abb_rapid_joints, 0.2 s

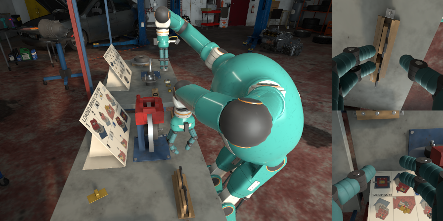R joints 132 89 -71 121 125 -104 -24, 357 -241 374, 0 0 -100, 0 100 0, 30, tips 0 -24 146, 12 22 146, -12 22 146. L joints 116 81 -86 141 -80 78 -87, 334 191 181, 0 1 -100, -99 -16 0, 30, tips 0 24 146, 12 -23 146, -12 -23 146. Torso joints 418. Base. Camera 457 784 686, -10 -86 -49, -99 11 -1
T_ROB_R: MoveAbsJ [131.8,89.5,-71.3,121.1,125.2,-103.8,-23.8], vmax, fine, tool0;
T_ROB_R: g_MoveTo 29.5;
T_ROB_R: Set_thumb [0.0,-24.1,145.7];
T_ROB_R: Set_index [11.5,22.5,146.3];
T_ROB_R: Set_middle [-11.5,22.5,146.3];
T_ROB_L: MoveAbsJ [116.2,81.1,-85.9,141.0,-80.3,78.2,-87.0], vmax, fine, tool0;
T_ROB_L: g_MoveTo 29.5;
T_ROB_L: Set_thumb [0.0,23.8,145.7];
T_ROB_L: Set_index [11.5,-22.8,146.5];
T_ROB_L: Set_middle [-11.5,-22.8,146.5];
Set_torso [417.7];
Set_base [0.0,0.0,0.0];

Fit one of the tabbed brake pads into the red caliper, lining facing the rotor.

T_ROB_R: MoveAbsJ [131.7,89.5,-71.3,121.2,125.1,-103.7,-23.9], vmax, fine, tool0;
T_ROB_R: g_MoveTo 29.7;
T_ROB_R: Set_index [11.5,22.9,146.3];
T_ROB_R: Set_middle [-11.5,22.9,146.3];
T_ROB_L: MoveAbsJ [111.7,79.0,-89.3,141.5,-87.9,74.5,-91.7], vmax, fine, tool0;
T_ROB_L: g_MoveTo 29.7;
T_ROB_L: Set_thumb [0.0,24.1,145.7];
T_ROB_L: Set_index [11.5,-23.1,146.6];
T_ROB_L: Set_middle [-11.5,-23.1,146.6];
